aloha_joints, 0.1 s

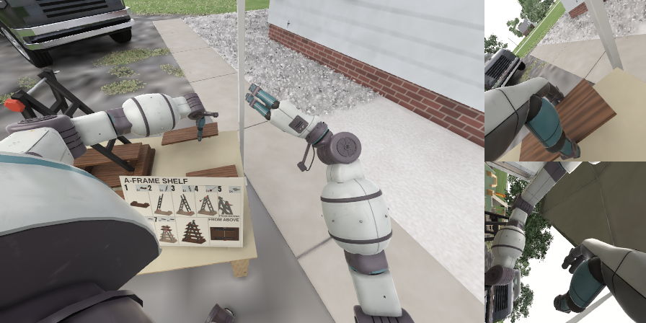R joints 47 8 -37 108 111 -39 -116, 589 256 1189, 48 88 -3, -65 38 66, 64, tips 21 16 153, 34 100 154, 9 100 154. L joints 48 68 -43 89 35 -67 62, 667 661 827, -13 10 -99, -76 -65 3, 102, tips 22 2 153, 30 -121 155, 6 -121 154. Torso joints 509. Base. Head 34 50. Camera 161 43 1475, 53 35 -77, 55 -83 0
[0.835, 1.191, -0.747, 1.546, 0.605, -1.165, 1.088, 0.86, 0.022, 0.002, 0.153, 0.030, -0.121, 0.155, 0.006, -0.121, 0.154, 0.827, 0.145, -0.645, 1.894, 1.937, -0.686, -2.019, 0.54, 0.021, 0.016, 0.153, 0.034, 0.100, 0.154, 0.009, 0.100, 0.154, 0.509, 0.000, 0.000, 0.000, 0.585, 0.874]

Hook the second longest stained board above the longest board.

[0.851, 1.270, -0.762, 1.628, 0.684, -1.262, 1.073, 0.73, 0.023, -0.028, 0.154, 0.029, -0.104, 0.157, 0.006, -0.111, 0.155, 0.826, 0.145, -0.645, 1.893, 1.937, -0.686, -2.020, 0.54, 0.021, 0.015, 0.153, 0.034, 0.100, 0.154, 0.009, 0.099, 0.154, 0.509, 0.000, 0.000, 0.000, 0.585, 0.874]
